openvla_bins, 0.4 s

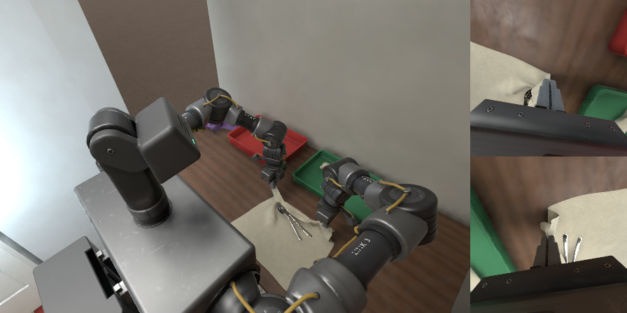R 343 255 938, 9 72 69, -72 52 -45, 2. L 169 126 1095, 9 72 69, 73 -52 45, 2. Base. Camera 1755, -9 -72 -68

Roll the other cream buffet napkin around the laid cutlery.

141 123 140 130 129 127 0 140 124 138 129 130 126 8 128 128 128
